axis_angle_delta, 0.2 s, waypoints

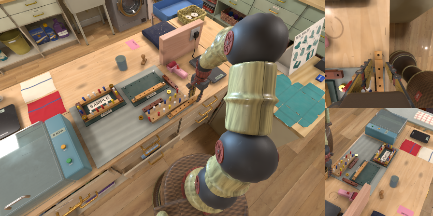R 528 -146 50, 0 0 -100, -91 -41 0, 42. Camera 43 175 839, 49 -11 -86, -22 -97 0

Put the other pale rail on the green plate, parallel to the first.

position: 0.0 0.1 -1.2; rotation: 0.95 -0.32 0.00 0.3; gripper: 1.6
